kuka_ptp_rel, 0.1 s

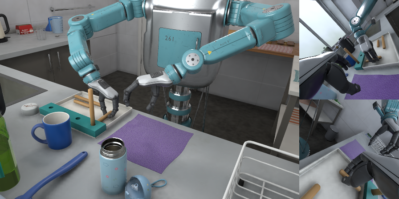R joints 76 40 -86 81 -74 53 120, 514 -149 22, 3 0 -100, 4 100 0, 12, tips 15 30 125, 21 57 126, 4 56 126. L joints 102 27 -118 93 59 -9 38, 557 -3 115, 17 -29 -94, -51 79 -34, 60, tips 15 -9 125, 21 -85 125, 4 -84 125. Torso joints 299. Base. Camera 1188 282 479, -83 -33 -45, -38 92 4

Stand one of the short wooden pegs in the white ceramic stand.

R: PTP_REL {A1 -0.78, A2 1.32, A3 1.34, A4 0.64, A5 2.04, A6 -0.77, A7 0.70}
R: GRIP(0.0)
R: SET_thumb({thumb_x 0.5, thumb_y 3.4, thumb_z -0.9})
R: SET_middle({middle_x -0.1, middle_y -1.2, middle_z -0.5})
L: PTP_REL {A1 0.02, A2 -0.01, A3 -0.05, A4 -0.03, A5 0.04, A6 0.06, A7 -0.01}
L: GRIP(60.1)
